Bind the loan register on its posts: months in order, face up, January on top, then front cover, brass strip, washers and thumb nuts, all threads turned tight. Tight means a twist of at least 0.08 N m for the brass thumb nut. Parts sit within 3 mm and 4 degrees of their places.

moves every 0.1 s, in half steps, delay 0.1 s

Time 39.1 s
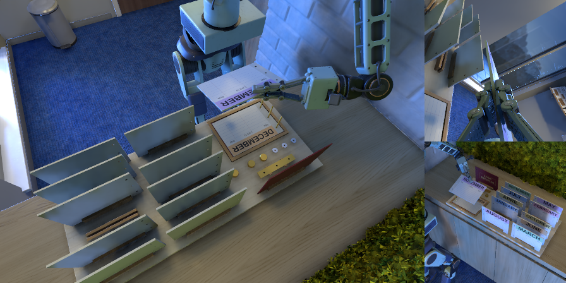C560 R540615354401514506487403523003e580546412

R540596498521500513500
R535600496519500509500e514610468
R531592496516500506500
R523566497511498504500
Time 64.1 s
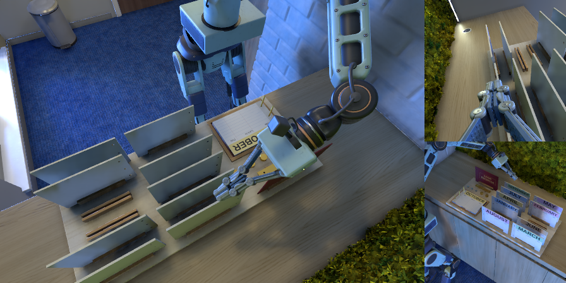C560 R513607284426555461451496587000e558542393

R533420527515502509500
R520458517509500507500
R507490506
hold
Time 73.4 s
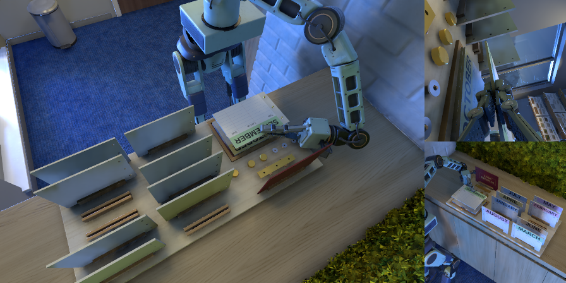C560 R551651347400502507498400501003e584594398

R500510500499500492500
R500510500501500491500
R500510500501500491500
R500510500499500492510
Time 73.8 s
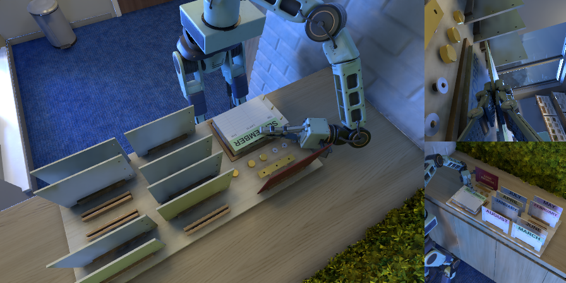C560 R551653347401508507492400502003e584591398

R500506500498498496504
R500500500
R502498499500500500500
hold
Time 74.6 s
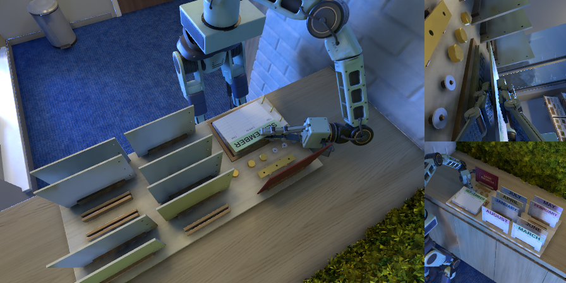C560 R553655346401514505486401504010e584589399

R533504490493488494500
R536496487493488494500
R521472493488492492500
R497444503480498489516
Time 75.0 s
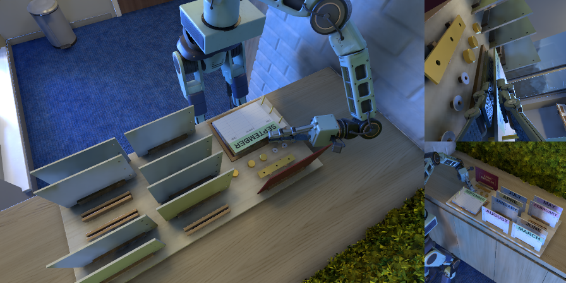C560 R560656344402519495480402508010e587588402

R474430511474502485500e496384521
R459430511469506483500
R445440508469506483500
R435452506469506483500
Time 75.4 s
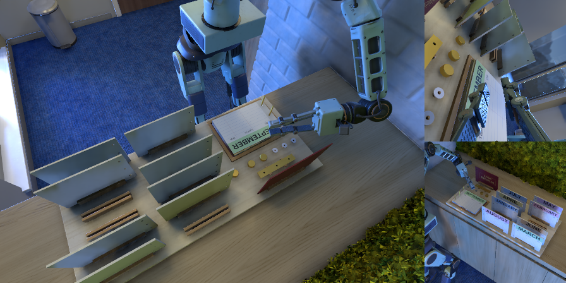C560 R557644345404527491472407523024e586565407

R431458506466506482500
R426462505466506482500
R426464505469506483500
R425462504468506481500
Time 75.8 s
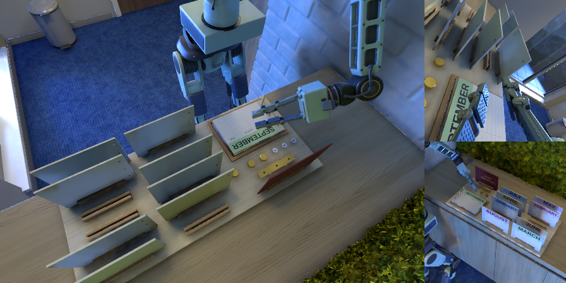C560 R541633346409538486460422549026e580545414

R427464503468506481500
R425462504466506482500
R430464504467506484500
R427462503467506484500
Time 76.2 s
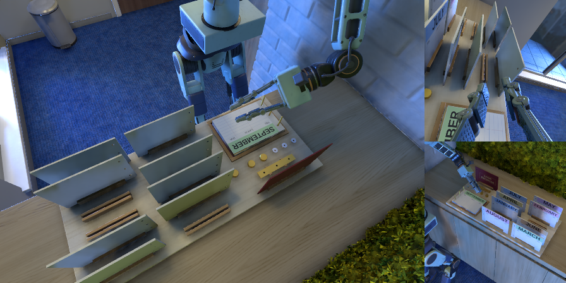C560 R524625347414547480453443567026e572529421

R427466503469506483500
R424470504469506483500
R420482506469506483500
R415496506469506483500
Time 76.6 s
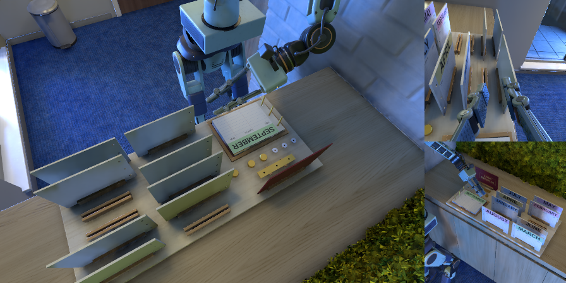C560 R508617347420553471450469581026e561518428

R410514504470504485500e482490503
R413526505472504486500
R437524505481504491500
R460516504489502494500
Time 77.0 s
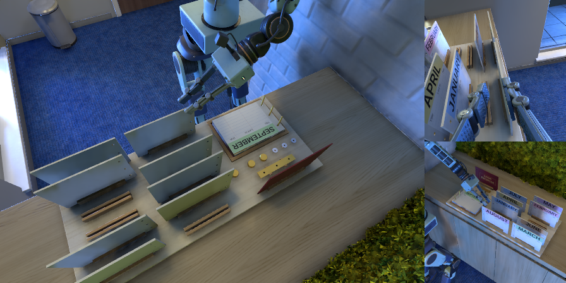C560 R488620348426555462451494587026e557515430

R478510501494500496500
R487506501
hold
hold
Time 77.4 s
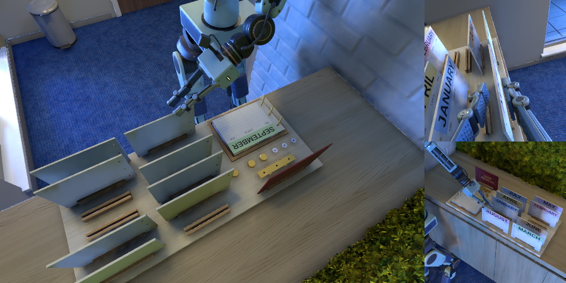C560 R482622348427555459451501587026e560517428

hold
R486508493
R474516485
R468528481498500501500
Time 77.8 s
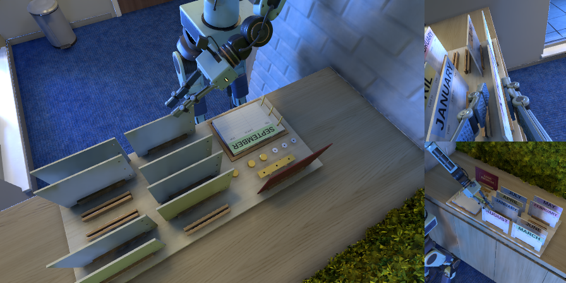C560 R480624348427555459452501587026e561519426

R468538481
R475536487500500500500
R482528493
R490516498
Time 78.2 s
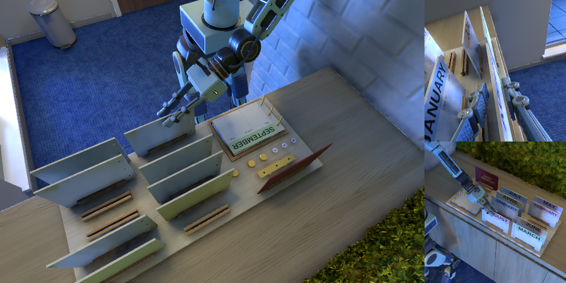C560 R474631344427554459452501588026e569530417

hold
hold
R500498500500500500474
hold
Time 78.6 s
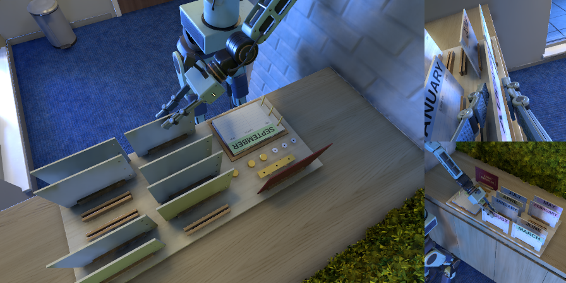C560 R473632344427554459452501588026e571533414

hold
hold
hold
R500500500
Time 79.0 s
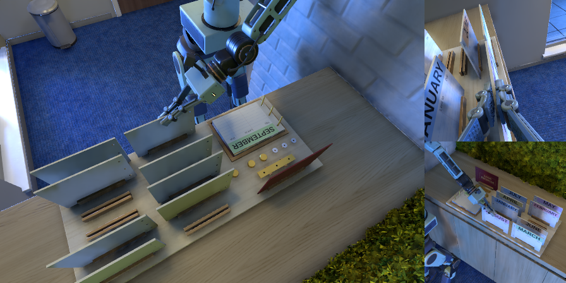C560 R473632344427554459452501588004e570533415

R500498500
R500482500
R502464499
R505448502
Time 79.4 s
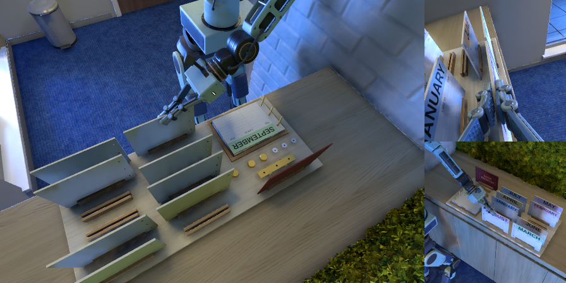C560 R473629343427554459452501588003e569531415

R513438505503500501500
R536432517509500507500
R559430527519500514500
R572446530527500517500
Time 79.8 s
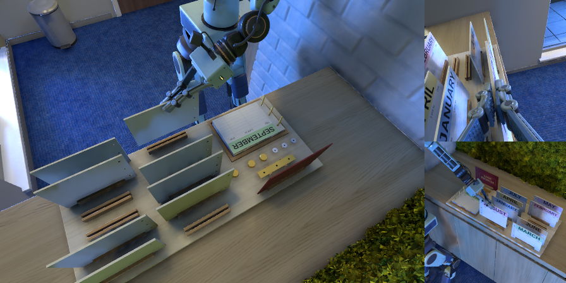C560 R479616346425555462452495587003e556516427

R576466524532500519500
R574490514535500520500
R566510507535502520500
R563522504535502520500
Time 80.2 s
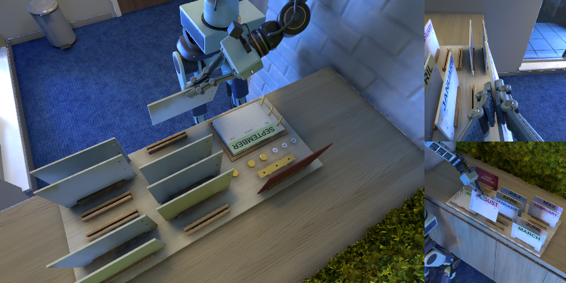C560 R493610351419552473453472584003e553512433

R562526502534500518500
R562526502534498518500
R559526501534498518500
R559526501534500518500
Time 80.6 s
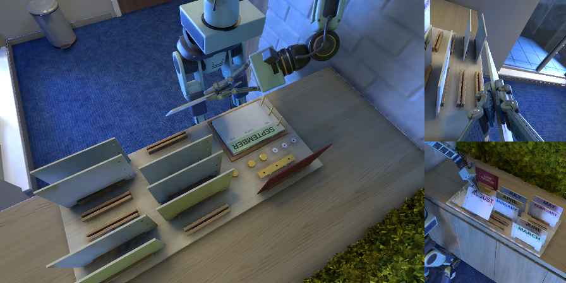C560 R508615352411544487461442571003e565522425

R562526502534500518500
R560526503534500518500
R560524503532500519500
R559524501534500518500
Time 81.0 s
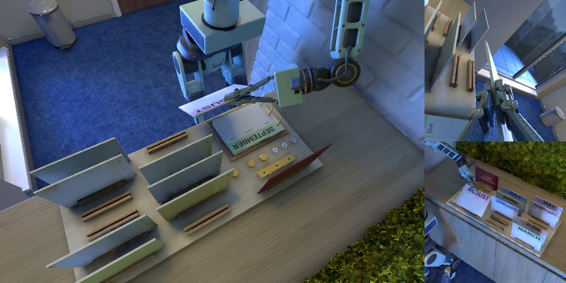C560 R522621353406533498471421553003e575535417

R559524501534500518500
R559524501534500518500
R560524503534498518500
R559530501532498519500
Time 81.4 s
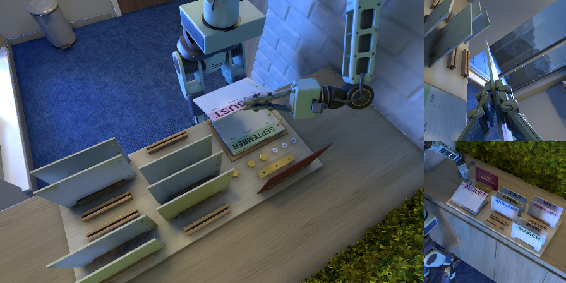C560 R535626354402519505483406531003e582551411

R558538499531500517500
R554558499529500516500
R547572497526500515500
R532562497517498510500
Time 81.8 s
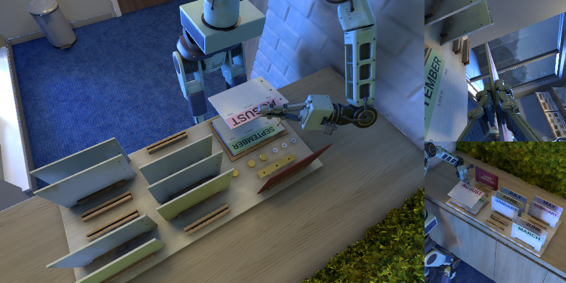C560 R547635354401507507494401511003e587570406

R516540497509498505500
R506520499
R502512499503500501500
R501506497
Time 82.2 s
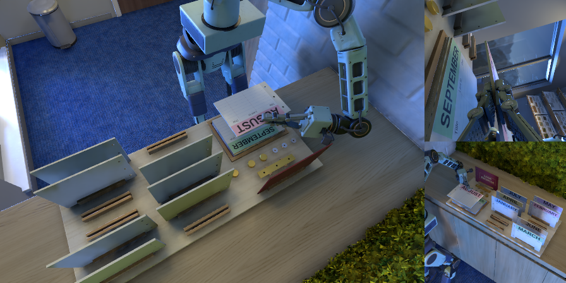C560 R552645354400501507499400502003e588585403

hold
R500500500
hold
hold
R499502487
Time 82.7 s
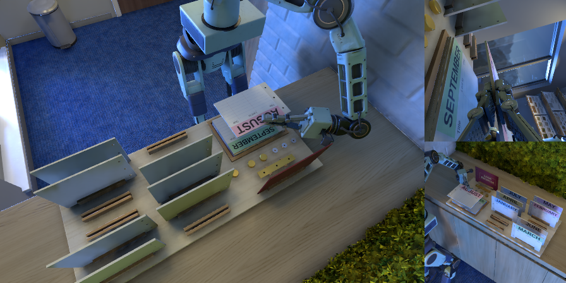C560 R552645354400500507500400501003e588586403

R497506473501500502500
R496506469
R495506474
R497504484
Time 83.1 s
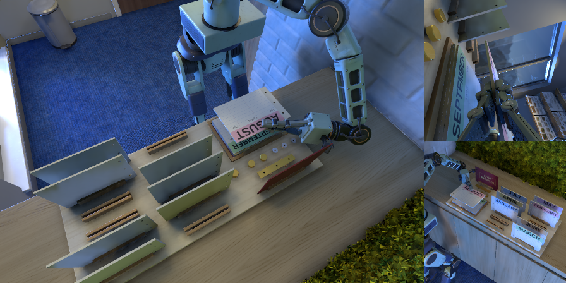C560 R551646348400500508500400501003e586590400

R499506494
R499508498
R500510500
R500508500
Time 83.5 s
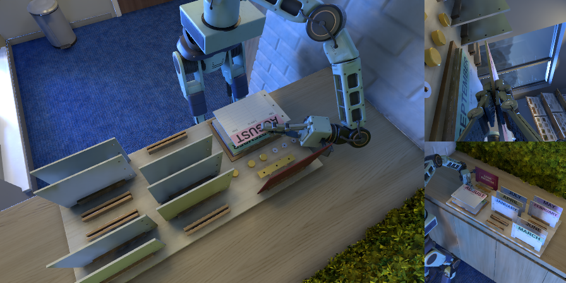C560 R551648347400500507500400501003e585593399

R500508500
R500506500
R500504500
hold
